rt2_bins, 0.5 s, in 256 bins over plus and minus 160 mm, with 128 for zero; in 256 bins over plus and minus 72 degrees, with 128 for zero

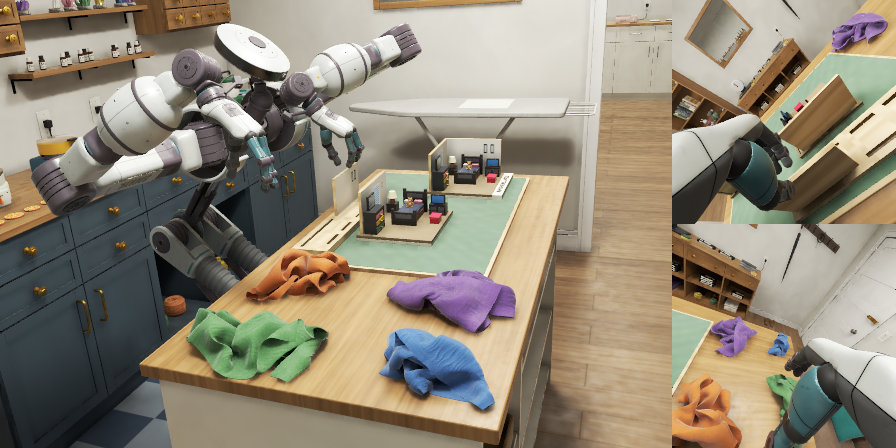R 523 -605 300, 1 1 -100, 93 -36 1, 119, tips 21 -14 152, 30 130 154, 6 130 155. L 455 -13 178, 0 26 -97, -100 -6 -1, 20, tips 21 -38 153, 33 -78 155, 9 -78 155. Base. Camera 1311 -1731 670, -44 83 -34, 90 44 -7

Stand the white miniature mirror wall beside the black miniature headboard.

0 128 128 128 128 128 128 0 128 128 128 128 128 128 128 128 128 128 129 104 128 129 128 212 128 128 128 128 128 128 128 128 128 128 128 128
